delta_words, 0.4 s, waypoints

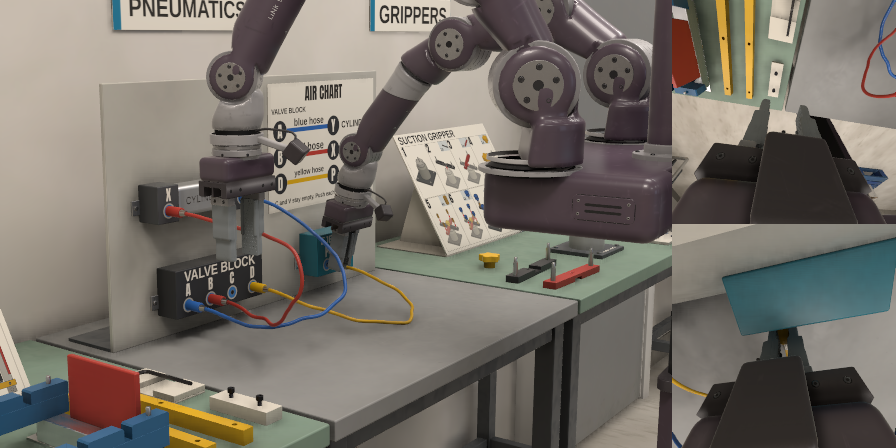R 6 420 1879, -17 98 13, 60 0 80, 14. L -127 272 1303, 0 100 0, 60 0 80, 39. Base. Camera 488, 0 18 98, 100 0 0

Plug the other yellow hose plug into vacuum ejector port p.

R left 18 up 1 away 15 tipaway 1 tipleft 1 close 14 L left 1 away 1 tipaway 0 B500500500
